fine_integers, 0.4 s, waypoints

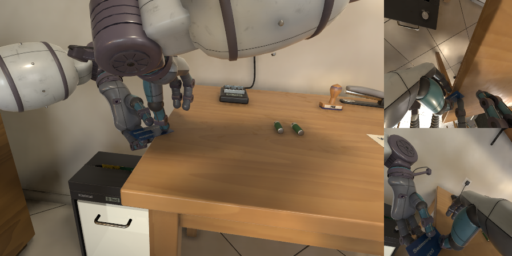R 689 -75 775, 35 -8 -93, 91 -23 36, 58, tips 23 18 152, 30 96 155, 6 96 154. L 669 -21 736, -71 -70 -1, 0 0 100, 20, tips 21 -38 153, 30 -78 154, 6 -78 154. Camera 199 -176 953, 91 10 -40, 14 -99 5
68890,-7468,77495,22444,17456,3337,5760,2282,1802,15246,2969,9624,15482,594,9579,15431,66864,-2146,73648,14860,-6193,-6152,1978,2147,-3818,15310,3024,-7831,15425,625,-7841,15428

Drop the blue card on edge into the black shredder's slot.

68898,-7614,76971,22347,17430,3293,6346,1979,1165,15366,2969,9629,15480,590,9611,15456,66055,-2917,73646,14854,-6172,-6148,559,2113,-4559,15309,2998,-7187,15413,626,-6957,15435
